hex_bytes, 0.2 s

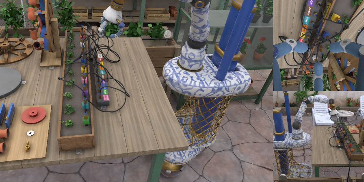R -106 527 1069, -32 95 5, -95 -32 -2, 46, tips 0 -31 134, 27 15 134, -27 15 135. Base. Camera 805, 6 63 77, 100 -9 0

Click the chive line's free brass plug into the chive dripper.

85260071480E9324958338007AC85A83182984D7CE82984D800800800
